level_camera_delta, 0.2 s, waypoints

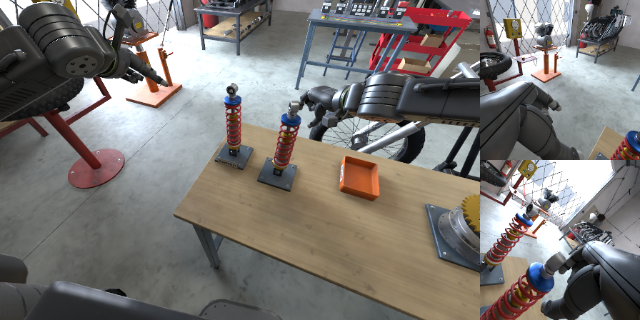R 175 306 426, -13 94 32, -34 -35 87, 28, tips 13 12 104, 11 69 105, 5 36 63, -8 33 54, -18 33 48. L -200 213 455, 54 73 42, 61 0 -79, 43, tips 13 0 104, 13 -75 107, 5 -36 62, -8 -34 55, -18 -33 50. Base. Camera 614, 0 75 66, 100 0 0

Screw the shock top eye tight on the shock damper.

R481500496500492499498t500501500i502496500m500500500r500500500l500500500 L499500500500500500501t500500500i500496498m500500500r500500500l500500500 B500500500
